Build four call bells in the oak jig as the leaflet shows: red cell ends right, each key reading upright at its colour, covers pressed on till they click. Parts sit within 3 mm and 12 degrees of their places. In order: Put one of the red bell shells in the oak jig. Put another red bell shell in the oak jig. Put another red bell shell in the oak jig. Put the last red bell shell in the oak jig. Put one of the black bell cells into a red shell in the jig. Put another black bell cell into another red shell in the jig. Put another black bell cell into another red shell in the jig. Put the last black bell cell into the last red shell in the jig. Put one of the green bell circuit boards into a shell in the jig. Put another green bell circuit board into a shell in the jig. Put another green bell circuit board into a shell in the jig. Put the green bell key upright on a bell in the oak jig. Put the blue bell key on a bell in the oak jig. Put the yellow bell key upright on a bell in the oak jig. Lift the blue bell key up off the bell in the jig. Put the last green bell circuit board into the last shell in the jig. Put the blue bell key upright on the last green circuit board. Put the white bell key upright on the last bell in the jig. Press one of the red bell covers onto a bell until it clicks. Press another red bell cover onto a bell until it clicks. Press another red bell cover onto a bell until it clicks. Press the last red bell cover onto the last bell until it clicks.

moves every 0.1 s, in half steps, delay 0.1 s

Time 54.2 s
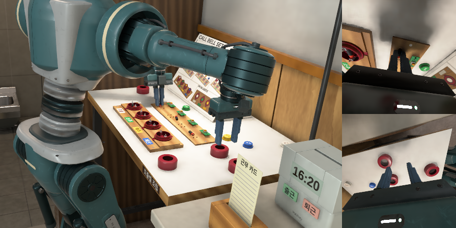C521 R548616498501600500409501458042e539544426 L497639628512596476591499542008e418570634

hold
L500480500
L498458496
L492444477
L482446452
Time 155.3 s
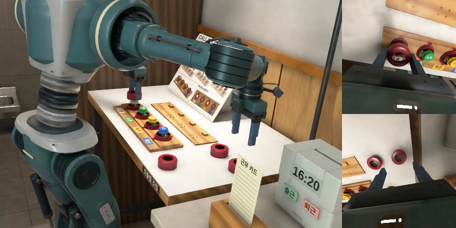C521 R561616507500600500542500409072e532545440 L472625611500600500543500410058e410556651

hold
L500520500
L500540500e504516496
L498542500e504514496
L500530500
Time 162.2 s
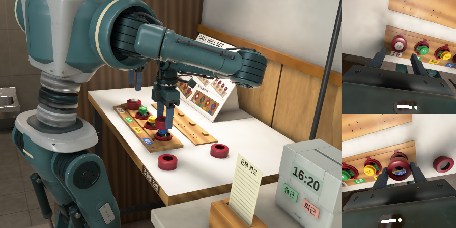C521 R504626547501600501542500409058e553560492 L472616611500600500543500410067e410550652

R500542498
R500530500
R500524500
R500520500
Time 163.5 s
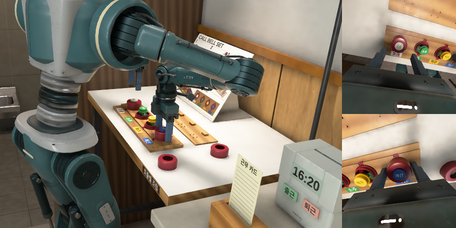C521 R504637547501600500542500409067e552566493 L472616611500600500543500410067e410550652

hold
R500478500
R500454500
R504432502
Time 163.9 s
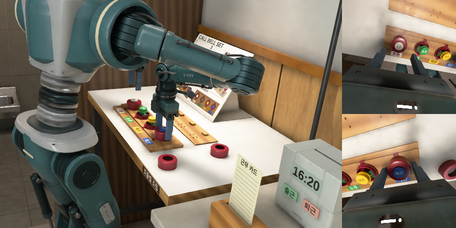C521 R504634547501600501542500409067e552565492 L472615611500600500543500410067e410550652

R512422505
R531430513
R546448520e505460488
R546478522e503476492
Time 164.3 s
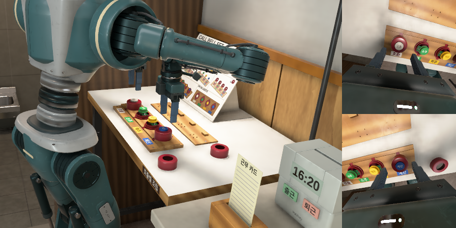C521 R507620548501600501542500409067e554557491 L472616611500600500543500410067e410550652

R536502519e500492496
R521510510
R510506503
hold
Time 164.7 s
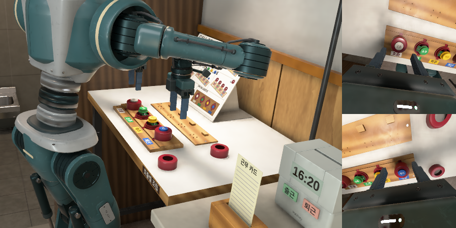C521 R515618552500600500542500409067e554554489 L472615611500600500543500410067e410550652

hold
hold
B499500496
B496501484
B492502467
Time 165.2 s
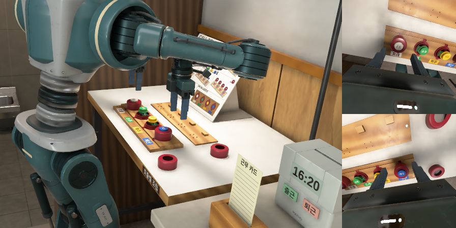C521 R515618551501600500541500409067e554554489 L472616611500600500542500409067e410550652

B488503451
B485503441
B484503435
B484504434
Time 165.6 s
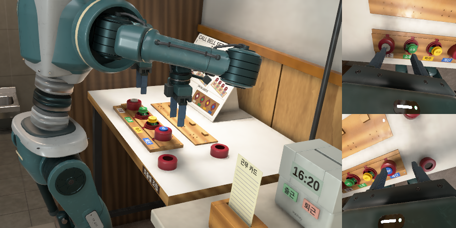C521 R513618537501600500529500404067e543554470 L479616602500600500530500405067e423550651

B485504439
B488503450
B492502465
R502502502 B496501482
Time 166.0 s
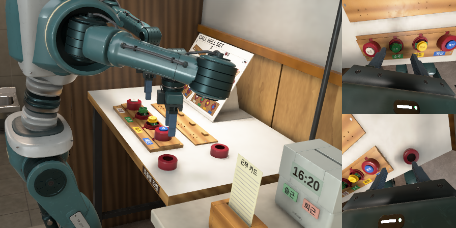C521 R508618517501600500510500401067e526554446 L486615587500600500511500401067e440550646

hold
hold
R500500500
hold
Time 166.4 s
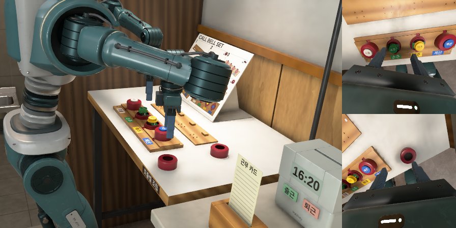C521 R507619515501600500509500400067e522554443 L487616586500600500509500400067e442550645

hold
R501514490500502500505 L502498524
R502530480500506500500 L504496551
R502542472500508500500 L508492575
R503548468500510500500 L510490589
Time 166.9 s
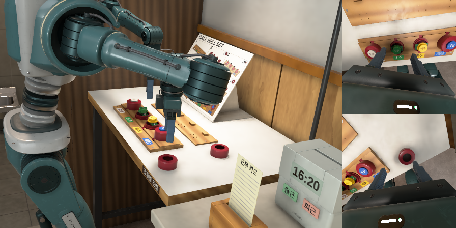C521 R507622513501600500507500400072e521555441 L487615591500600500509500400067e439549647

R502542472500508500500 L509490599
R502530480500506500500 L509492599
R501516488 L510492597
R501508494 L509492599e463490511
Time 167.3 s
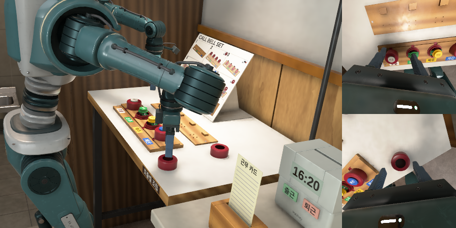C521 R508630507501600500501500400072e518558436 L489613611501600500509500400067e427548652

L508498595e471492508
L508508591e477494506
L506516571e488500503
L506516551e492508501
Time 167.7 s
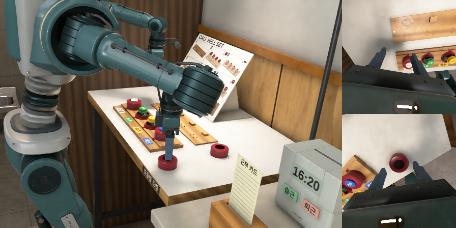C521 R508631507501600500500500400072e517558435 L491613632500600500509500400067e420546654

L504512528e498508500
L501506512e500502500
hold
hold
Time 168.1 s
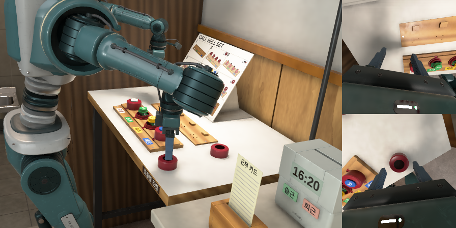C521 R508631507501600500500500400072e517558435 L492615639500600500509500400067e420547654

hold
hold
hold
R500518500
R500534500
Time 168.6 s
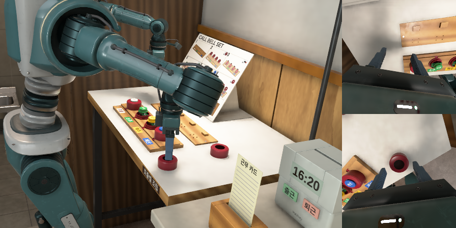C521 R508632507501600500500500400072e517558435 L492615639501600500509500400067e420547654

R498538500
R500532500
R500524500
R500516500500500498477
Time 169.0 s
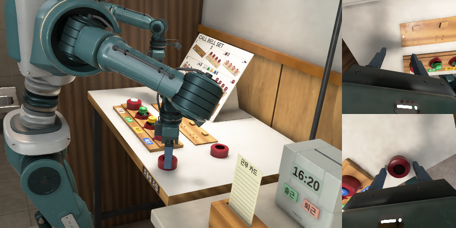C521 R508639506501600500501500400072e517562436 L492615639501600500509500400067e420547654

R498508500
R500504500
R500502500
hold
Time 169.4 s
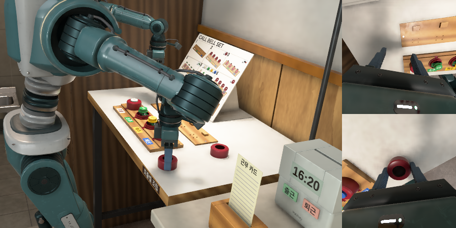C521 R508641507501600500501500400057e517563437 L492615639501600500509500400067e420547654

hold
R500474500
R499446508
R491438537500492500500e523476532
R482444569500484502500
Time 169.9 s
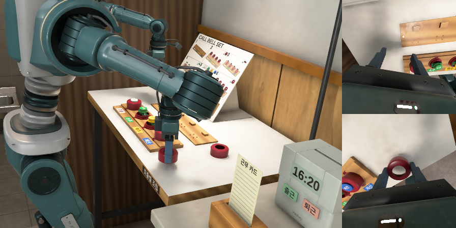C521 R507633508501600500501500400057e517561436 L492615639501600500509500400067e420547654

R478460590498478500500
R477474602500476500500
R475478606500476500500
R475480606500476500500
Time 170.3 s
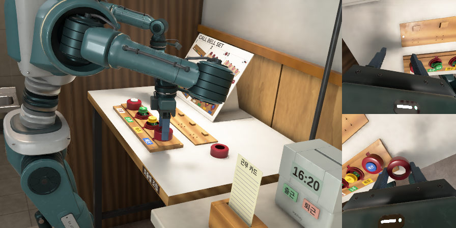C521 R503625528501600500518500402057e526560456 L492615639501600500509500400067e420547654

R475480606502474500500
R475480606502476500500
R475490602500478500500
R475502600500482500500
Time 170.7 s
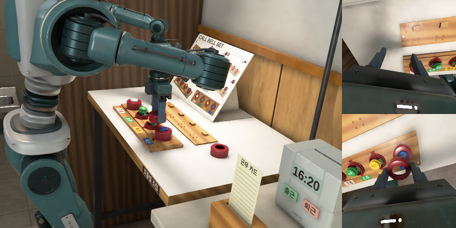C521 R497621551501600500535499406057e528560481 L492615639501600500509500400067e420547654

R483516581502488500500
R487526557
R493522530
R497512512
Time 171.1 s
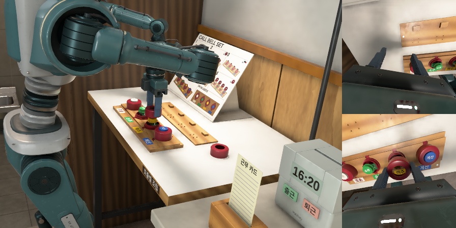C521 R494625567501600500542499409057e524562499 L492615639501600500509500400067e420547654

R500504504
hold
hold
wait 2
R500520500
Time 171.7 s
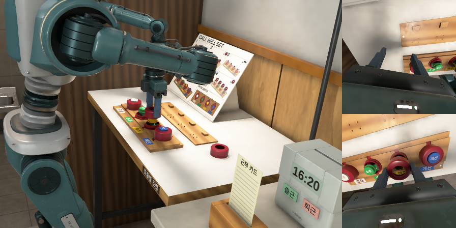C521 R494626568501600500542500409057e523563500 L492615639501600500509500400067e420547654

R500540500
R500542500
R500532500
R500524498
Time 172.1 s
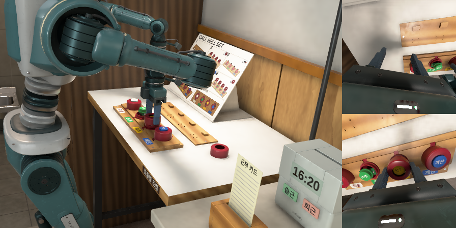C521 R494633568501600500542500409057e522566500 L492615639501600500509500400067e420547654

R500518500
R500514500
R500512500
hold
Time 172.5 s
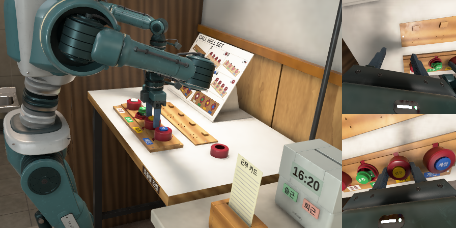C521 R494635568501600500542500409057e521567500 L492615639501600500509500400067e420547654

hold
R500514500500498500515
R500514500500498500510
R500508500
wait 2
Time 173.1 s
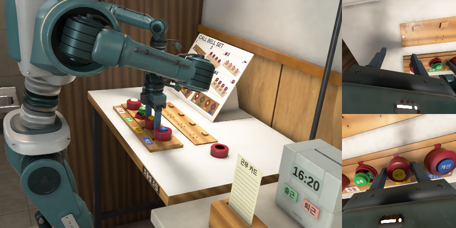C521 R494637568501600500543500410067e521568501 L492615639501600500509500400067e420547654

hold
hold
R500474500
R504448496
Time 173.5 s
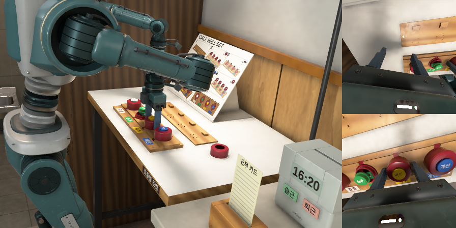C521 R494637568501600500543500410067e521568500 L492615639501600500509500400067e420547654

R521434486
R540440473
R564462459
R579490449498500500505
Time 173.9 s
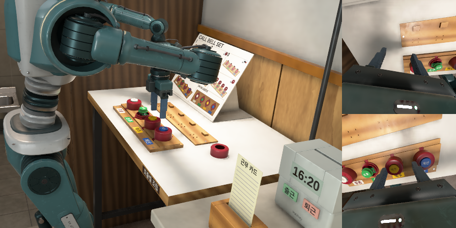C521 R498624565501600501543500410067e525561496 L492615639501600500509500400067e420547654

R587504443
R587506443
R587504443
R589504442
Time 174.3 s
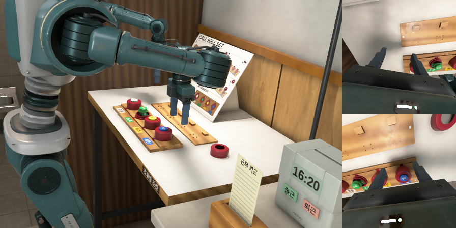C521 R518624551501600500543499410072e528558481 L492615639501600500509500400067e420547654

R589504442
R585506443
R585514445
R577524450500500500500
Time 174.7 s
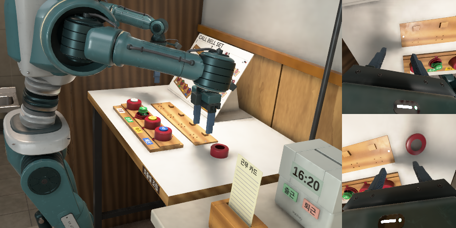C521 R535624540501600500543499410072e528557467 L492615639501600500509500400067e420547654

R562530459
R543528472
R525518484
R510508495
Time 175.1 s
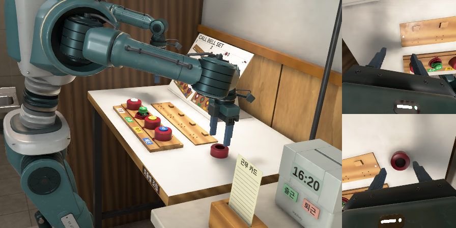C521 R549630530501600500543499410072e527558462 L492615639501600500509500400067e420547654

hold
hold
hold
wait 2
R498518500
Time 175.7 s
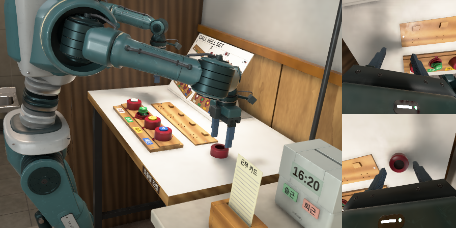C521 R550631530501600500543499410072e527559462 L492615639501600500509500400067e420547654

R498536500
R500542500
R500534500
R500524498
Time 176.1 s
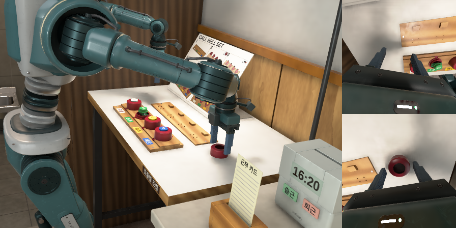C521 R550638530501600499543499410072e527561463 L492615639501600500509500400067e420547654

R500516500500500500477
R500510500
hold
hold
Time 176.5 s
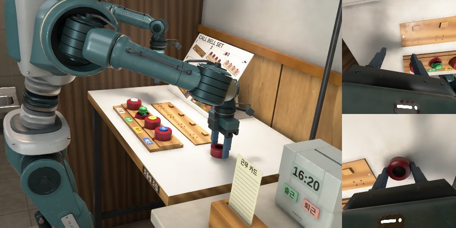C521 R550641530501600499543499410058e526563463 L492615639501600500509500400067e420547654

R498474502
R489450509
R465448533
R437460555
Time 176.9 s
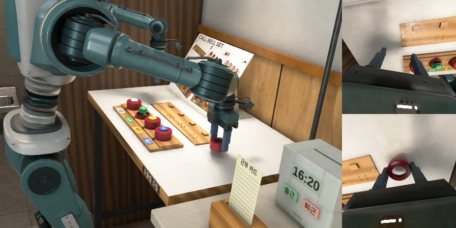C521 R549636531501600500543499410057e527561463 L492615639501600500509500400067e420547654

R422474568
R420482571
R420486571
R420486571
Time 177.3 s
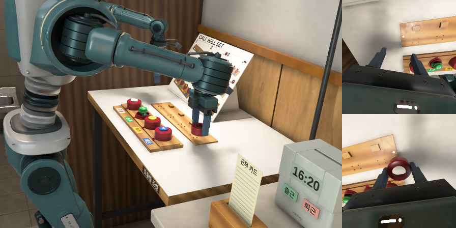C521 R534629544501600499543499410057e528560472 L492615639501600500509500400067e420547654

R418486571
R417486573
R420486571
R420486571
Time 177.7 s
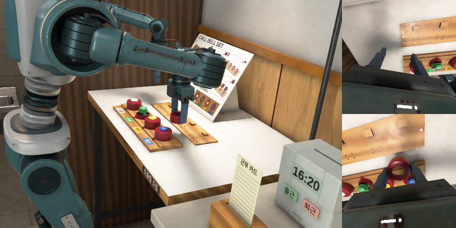C521 R514626562501600499543499410057e527561488 L492615639501600500509500400067e420547654

R420486571502500500500
R418488571
R420494569
R422500568
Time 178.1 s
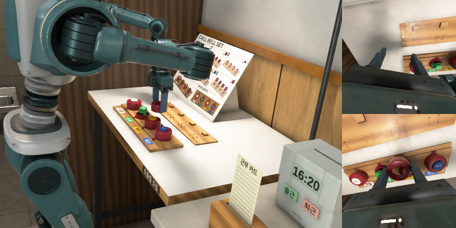C521 R497623578501600500542499409057e521561506 L492615639501600500509500400067e420547654

R437510555
R457516538
R476514522
R489506511
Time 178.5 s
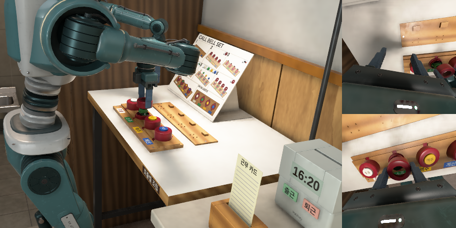C521 R485626589501600500543499410057e512563520 L492615639501600500509500400067e420547654

R498502504
hold
hold
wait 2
R500522498
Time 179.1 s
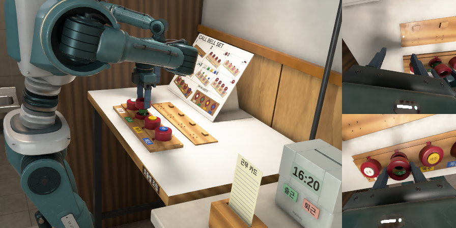C521 R484626590501600500543500409057e511563521 L492615639501600500509500400067e420547654

R500540498
R500542500
R500530502
R500524500
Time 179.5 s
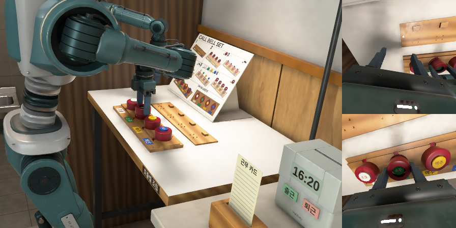C521 R484633589501600500542500409057e510566521 L492615639501600500509500400067e420547654

R500520500
R500514500
R500512500
R500514500
hold
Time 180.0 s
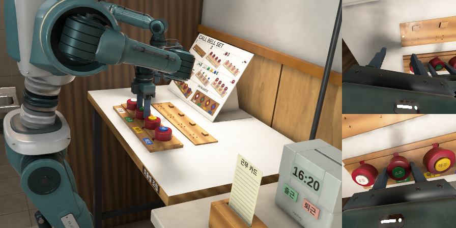C521 R484636589501600500543500410057e509568521 L492615639501600500509500400067e420547654

hold
R500514498500500502514
R500514498500500502509
hold
R500498500
